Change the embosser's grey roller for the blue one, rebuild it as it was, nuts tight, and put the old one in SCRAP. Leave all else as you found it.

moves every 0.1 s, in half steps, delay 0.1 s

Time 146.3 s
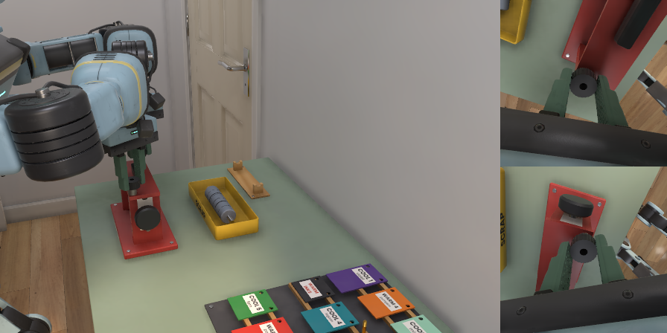C525 R443611470500600500422500438029e441554393 L439612510500600501406500467029e416565583

R500500503500614500500 L501500504500614500500
R500500503500616500500e497482502 L501500504500614500500
R500500503500618500500 L502500503500616500500
R500500503501618502500 L502500503500618500500e500502500
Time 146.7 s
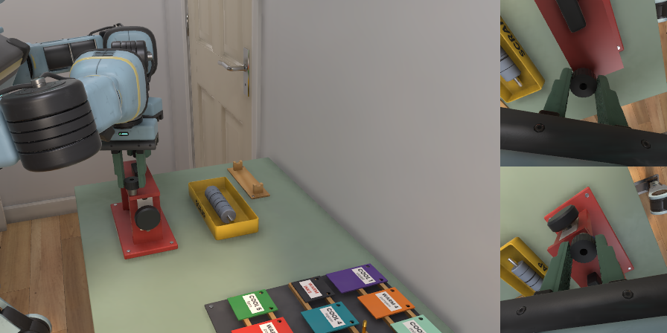C525 R443611470501600500400501507029e441552393 L439612510500600500408500539029e416566583

R501500502501614502500 L502500503500616500500
R501500502501616502500e495480504 L502500503500616500500
R501500502500616500500 L502500503500616500500
R501500502500616500500 L504500502500614500500e500500500
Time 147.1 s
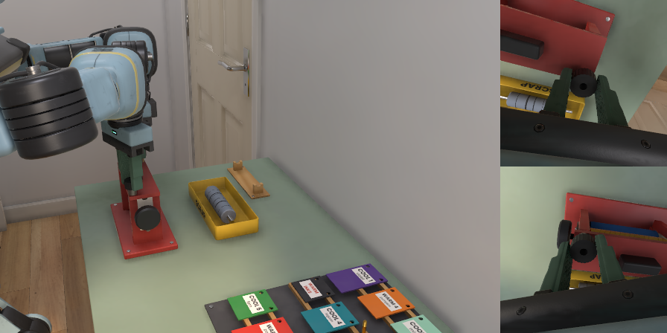C525 R443611470500600500440501580029e440548394 L438612510499600500470499595029e417567583

R501500502500616500500 L504500502500614500500
R501500502500612500500 L504500502499612498500
R501500502500582500500 L503500500499582498500
R501500502500548500512e495484504 L503500500499548498512
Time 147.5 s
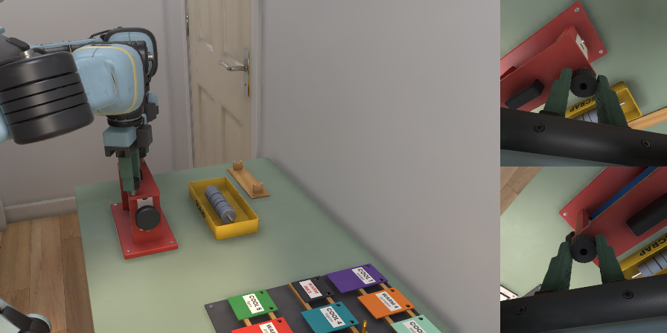C525 R443611470500600500520500598029e439545394 L438612511499600501551500586029e417568583

hold
R500500500500492500500 L503500500500492500500
R500500500500448500500 L502500499500448500500e500492500
R500500500500408500500 L500500500500408500500
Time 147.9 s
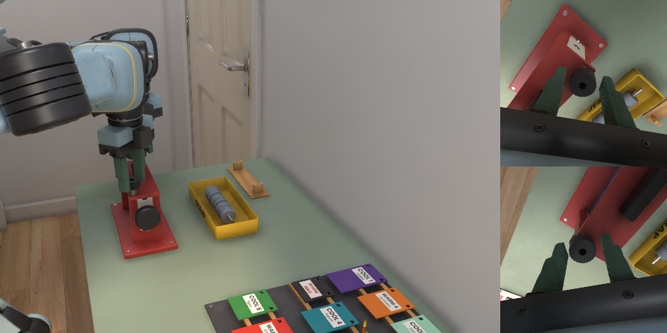C525 R443611471501600500537500593041e438543395 L439613511500600501565500576041e417569583

R500500500500388500500 L500500500500388500500
R500500500500384500500 L500500500500384500500e498492504
R500500500500384500500 L500500500500384500500
R502500499500384500500 L500500500500384500500
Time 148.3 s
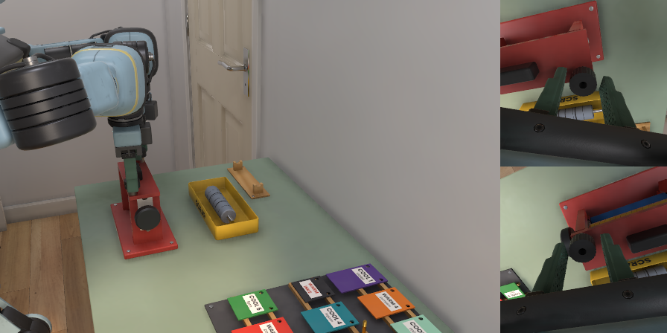C525 R443611471500600500454500589041e440548394 L439613511500600500485500599041e416567583

R502500499500384500500e503516498 L500500500500384500500
R500500500500386500500 L500500500500384500500e498488501
R500500500500384500500 L500500500500384500500
R500500500500384500500 L500500500500386500500
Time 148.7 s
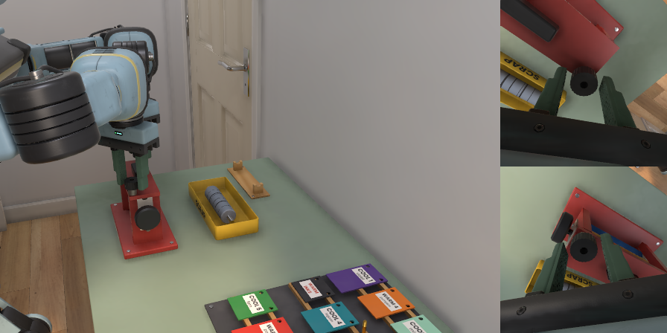C525 R443611471500600499406500534041e440551394 L439613511500600500422500562041e416566583

R499502498500386500500 L500502500501386502500
R500500500500386500500e502512499 L500500500500384500500e500490497
R500500500500386500500 L499498498500384500500
R498500501500386500500 L498498501500386500500
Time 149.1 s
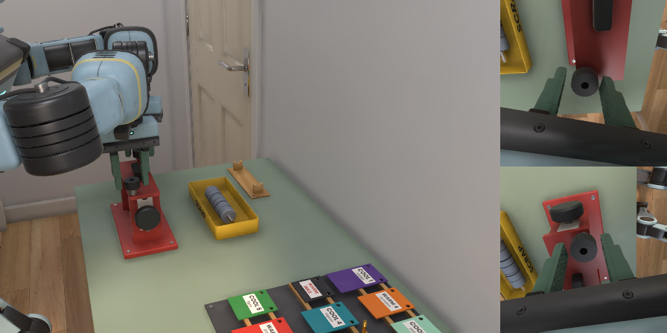C525 R443611470500600499419500442041e441555393 L439613511500600501404500471041e416564583

R500500500500384500500 L500500500500386500500e500494500
R500502500500384500500e502510499 L500500500500386500500
R500500500501386502500 L500500500500384500500
R500498500500386500500 L500500500500384500500e498492501
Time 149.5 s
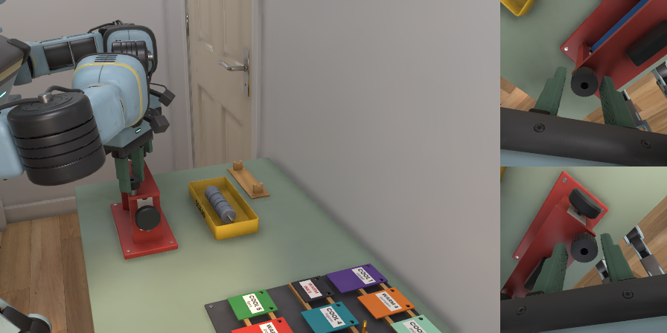C525 R443611471500600499490500400041e442558393 L439612511500600501458501409041e416563583

R500500500500384500500 L500500500500384500500
R500500500500384500500 L502500499500386500500e498488501
R500502500500392500500 L500502500500392500500
R500500500500424500500 L500500500500424500500
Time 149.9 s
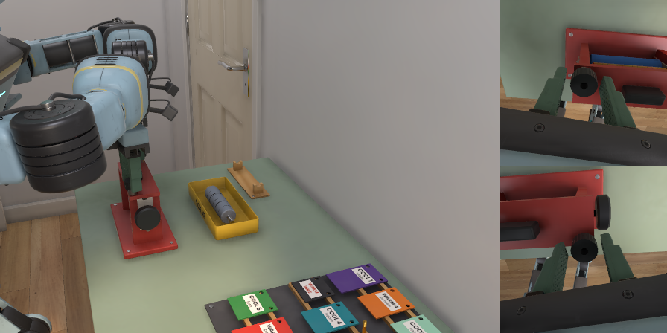C525 R443611471500600500561500420041e442560393 L439613511500600501531501405041e416561583

R500500500500458500483 L500500500499458498483
R500500500500482500500 L500498500499482498500
R500500500500494500500 L500500500500494500500
hold
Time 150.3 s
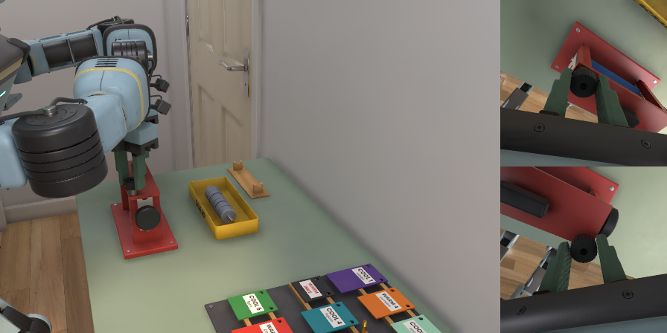C525 R443611471500600499586500449029e442561393 L439613511500600501565500424028e416560583

hold
R500500500500500500494 L500498500500500500495
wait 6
R500500500500548500500e499490498 L500498500500548500500
R500500500500596500500 L500498500500596500500
R500500500500614500500 L500498500500616500500e500502500
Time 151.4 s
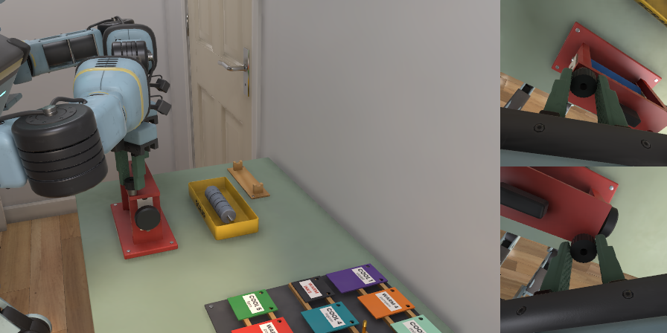C525 R443611471500600500572500431029e442560393 L439613511500600501546500411028e416561583

R500500500500614500500 L500498500500614500500
R500500500500616500500e498488501 L498498501500614500500
R498500501500616500500 L498498501500616500500
R498500501500616500500e498484504 L500498503500616500500
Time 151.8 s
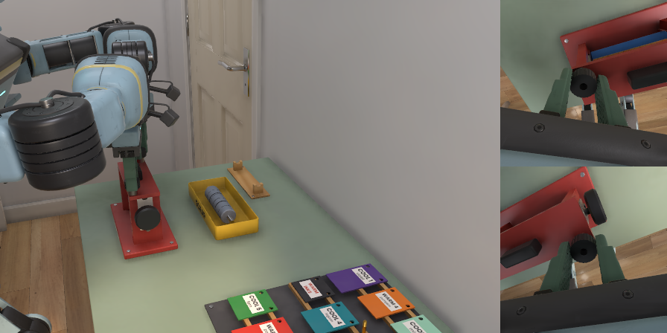C525 R443611470500600500506500400029e442558393 L439613510500600500474500404028e416562583

R498500501500616500500 L500498503500616500500
R498500501500616500500 L500498503500616500500e500502500
R498500501500616500500 L500498503502616499500
R498500501498616501500e498486504 L500498503502616499500
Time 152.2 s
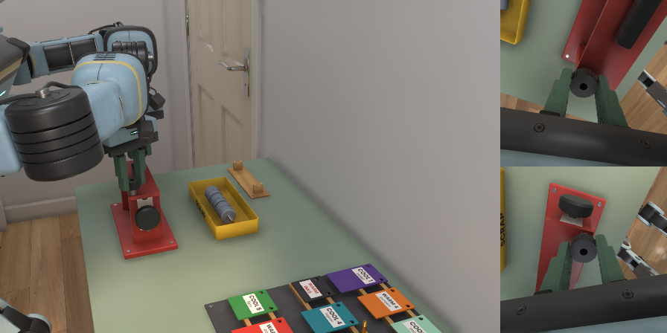C525 R443611470500600500429500430029e441555393 L439613510500600500410500457028e416564583

R500500503500614500500 L501498504502614499500
R500500503500614500500e497482502 L502498503500614500500
R500500503500616500500 L502498503500616500500e500502500
R500500503500616500500 L502498503502616499500
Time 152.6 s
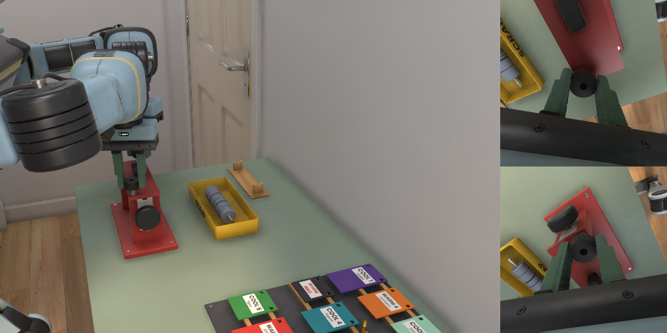C525 R443611470500600499402500518029e441551393 L439613510499600500413499549028e417566583

R501500502500616500500 L502498503500616500500
R501500502500616500500e496482501 L502498503500616500500e500502500
R501500502500616500500 L502498503499616498500
R501500502500616500500 L504498502499616498500
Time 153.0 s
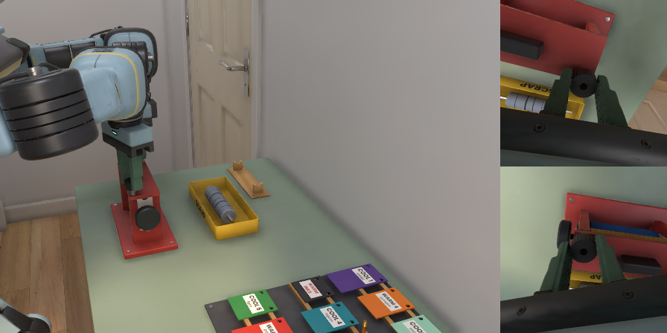C525 R443611470500600499440501580029e440549394 L438613510499600501469499595028e417567583

R501500502500616500500e495480504 L504498502499614498500
R501500502500612500500 L503498500499610498500
R501500502500582500500 L503498500499582498500
R501500502500548500512 L503498500499548498513e498496504
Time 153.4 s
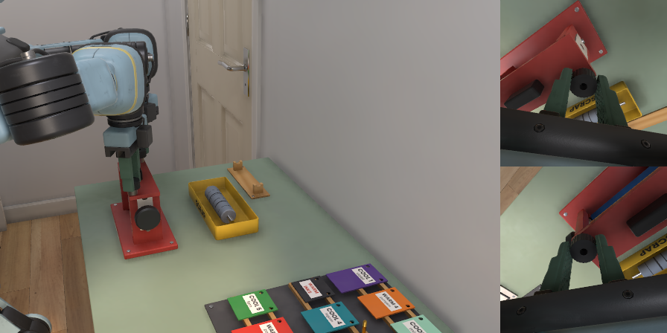C525 R443612470500600499520501598029e439545394 L438613511500600501550499586028e417568583

hold
R501500502500492500500 L501500502500492500500
R500500500500448500500e502506499 L500500500500448500500
R499500498500408500500 L499500498500408500500
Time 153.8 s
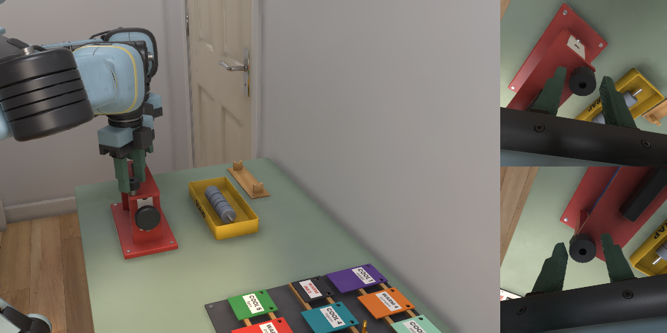C525 R443612471500600499537500593041e439544395 L439613511500600501565499576041e417568583

R499500498500388500500 L499500498500388500500
R500500500500384500500e505518496 L500500500500384500500e498492504
R500500500500384500500 L501500502500386500500
R500500500500386500500 L500500500500386500500
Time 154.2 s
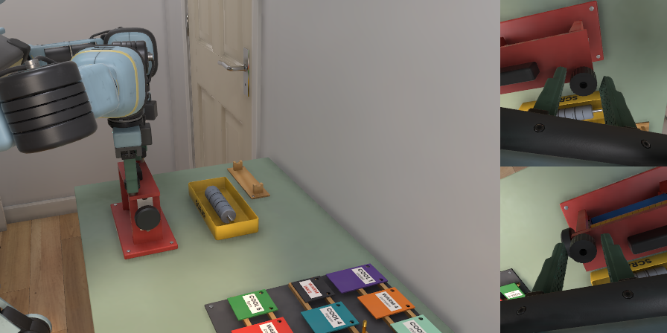C525 R443611471500600499454501589041e440549394 L439612511500600501485499599041e417567583

R500502500500386500500e503516498 L500500500500384500500e498494504
R500500500500386500500 L500500500500384500500
R500500500500384500500 L500500500500384500500
R500500500500382500500 L500500500500384500500e500492497
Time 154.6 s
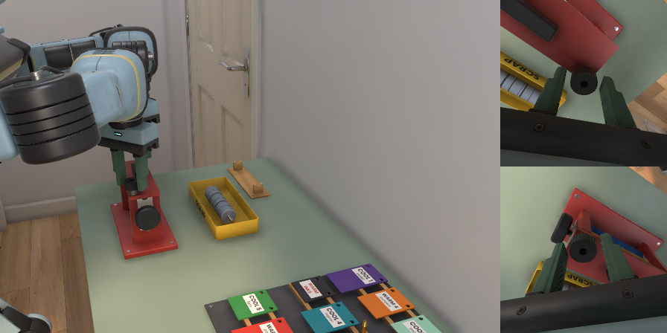C525 R443612471500600499406501534041e441551394 L439612511500600501422500563041e416566583

R500500500501384502500 L500500500500384500500
R500500500501386502500e502510496 L500500500500384500500
R502502499500386500500 L500500500500386500500
R500500500502384499500 L500500500500384500500e498488501
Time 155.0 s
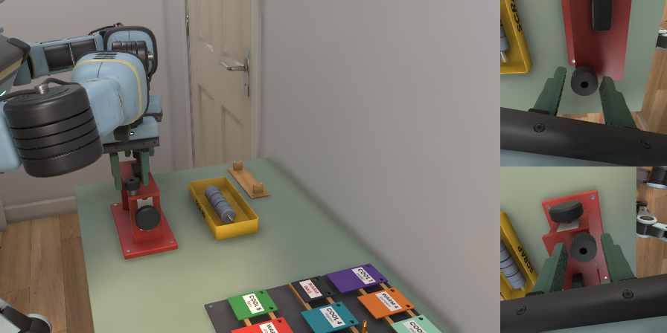C525 R443612471500600500413499452041e441555393 L439613511500600501402500482041e416565583

R500500500500384500500 L500500500500386500500
R500500500500382500500 L500500500500384500500
R501500502500384500500 L500500500500384500500e498492504
R500500500500386500500e501506502 L500500500500384500500
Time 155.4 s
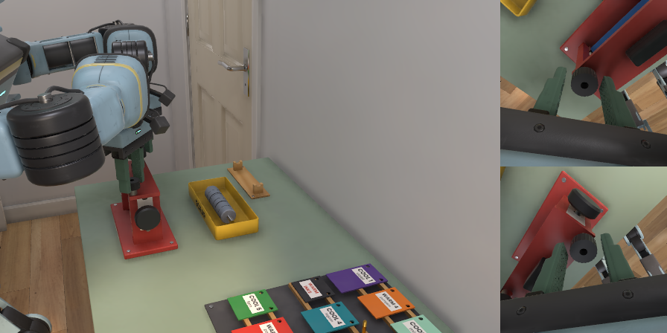C525 R443612471500600500480500402041e442558393 L439613511500600501449501414041e416563583

R500500500500386500500 L500498500500384500500
R500498500502384499500 L500500500500384500500
R500500500500390500500 L500500500500392500500
R500502500500422500500 L500500500500424500500e498492501
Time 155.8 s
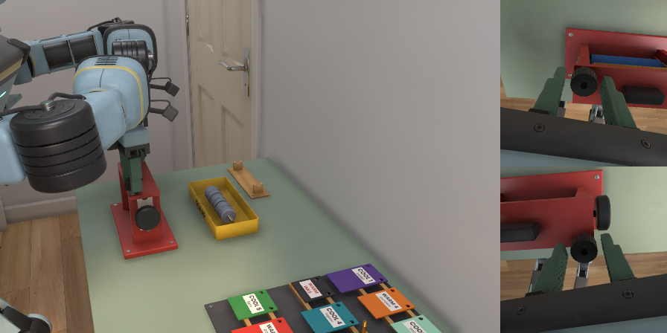C525 R443611471500600500560500420041e442560393 L439612511500600501531501405041e416561583

R498500501500458500483 L500500500499458498482
R500500500500484500500 L500500500499482498500
R500500500500494500500
hold
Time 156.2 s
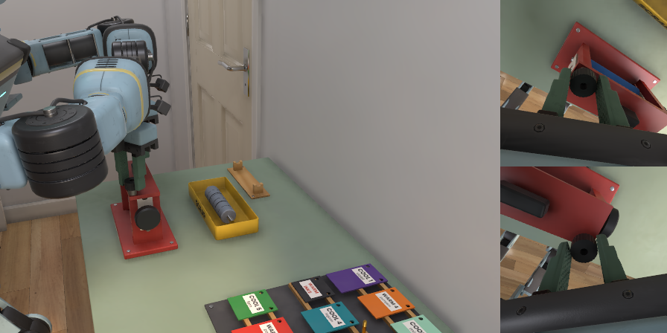C525 R443612471500600500586500449029e442561393 L439613511500600500565500424029e416560584

hold
R500500500500502500494
hold
R500500500500500500500
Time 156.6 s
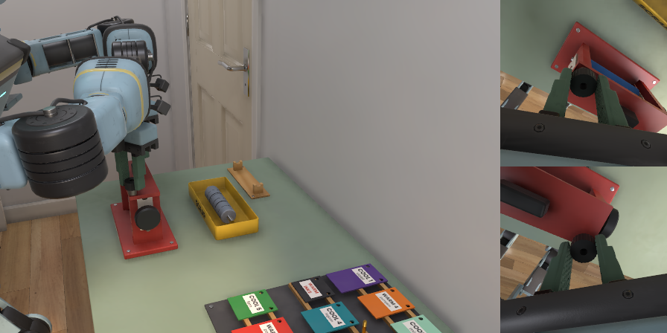C525 R443612471500600500586500449029e442561393 L439613511500600500565500424029e416560584

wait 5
L500502500
hold
hold
R500500500500548500500e499492498 L500502500500546500500
R500500500500596500500 L500502500500594500500
R500500500500614500500e498486501 L500502500500614500500
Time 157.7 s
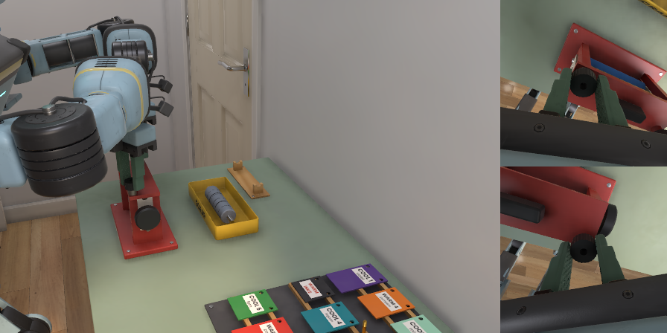C525 R443612471500600500572500431029e442561393 L439613511500600500546500411029e416561584

R500500500500614500500 L498502501501616502500
R500500500500616500500 L498502501500616500500e500504500
R500500500500614500500 L498502501500614500500
R498500501500616500500e498488501 L498502501500616500500
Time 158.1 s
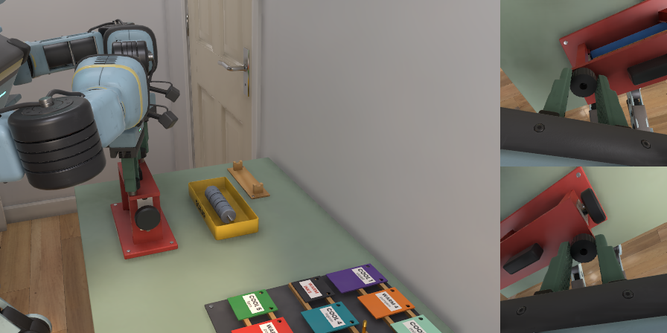C525 R443612470500600500496500400029e442558393 L439613510500600500464500407029e416563583

R498500501498618501500 L500502503502618499500
R498500501498616501500e498486501 L500502503502616499500
R498500501500616500500 L500502503502616499500
R498500501500616500500e497482500 L500502503502616499500e500500500
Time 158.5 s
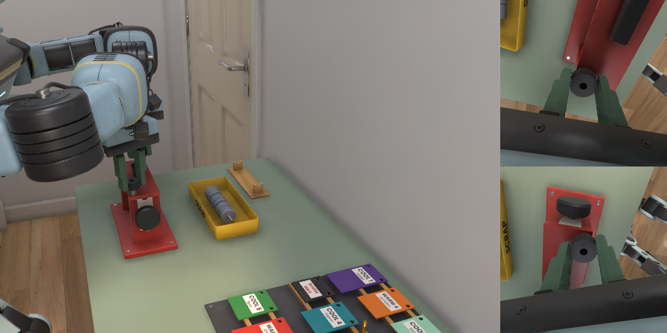C525 R443612470500600500422500437029e441556393 L439613510500600500406500466029e416564583

R500500503500616500500 L501502504502616499500
R500500503500616500500 L501502504502616499500
R500500503500616500500e497482502 L501502504502616499500
R501500502500616500500 L502502503502616499500
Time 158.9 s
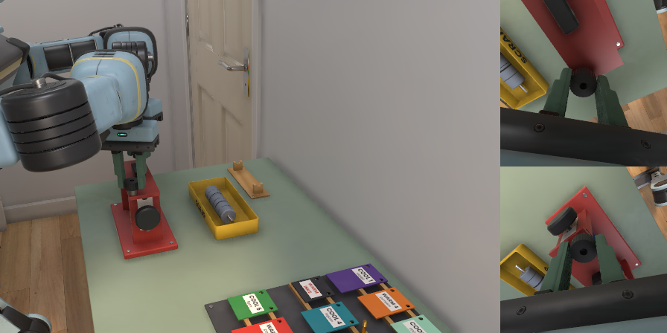C525 R443612470500600500402501518029e441553393 L438613510499600500413499549029e416566583

R501500502500614500500 L502502503500614500500e500500500
R501500502501616502500 L502502503500614500500
R501500502501616502500e495480504 L502502503499614498500
R501500502500616500500 L504502502499616498500
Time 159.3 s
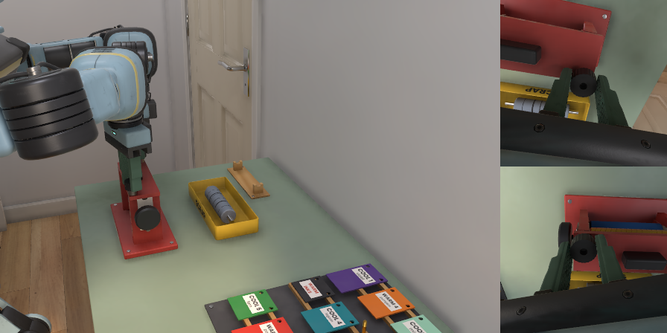C525 R443612470500600500449500586029e440549393 L438613510499600501479499598029e417566583

R501500502500616500500 L504502502499616498500
R501500502500610500500 L503502500499610498500e500504500
R501500502500582500500 L503502500500582500500
R501500502500548500512 L503502500500548500512
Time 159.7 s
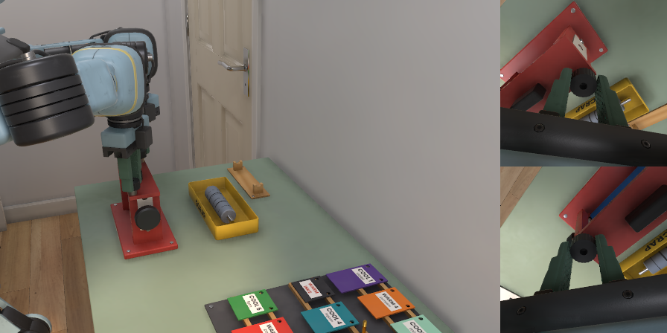C525 R443612470500600500527500596029e439545394 L438613511500600501557500582029e417568583

hold
R500500500500492500500 L503500500499492498500
R500500500500448500500e502506499 L500500500499448498500
R500500500500408500500 L500500500500408500500
